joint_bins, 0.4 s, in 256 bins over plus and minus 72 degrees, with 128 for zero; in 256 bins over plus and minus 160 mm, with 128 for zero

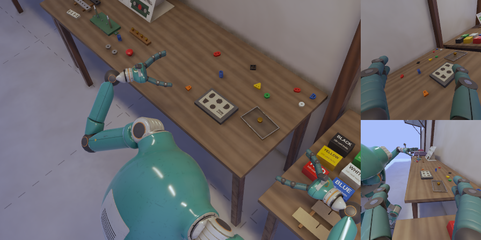R joints 64 77 -14 101 157 -71 19, 462 -160 221, -18 98 -13, 98 19 6, 126, tips 0 -75 146, 12 74 147, -12 74 147. L joints -21 29 89 129 133 -58 28, 263 498 221, 96 -26 -7, -27 -89 -36, 126, tips 0 75 145, 12 -74 147, -12 -74 147. Torso joints 329. Base. Camera -66 -578 1445, 18 54 -82, 89 -44 -10

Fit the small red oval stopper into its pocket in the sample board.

128 128 128 128 128 128 128 255 128 128 128 128 128 128 128 128 128 128 128 128 128 128 128 128 255 128 128 128 128 128 128 128 128 128 128 145 158 147
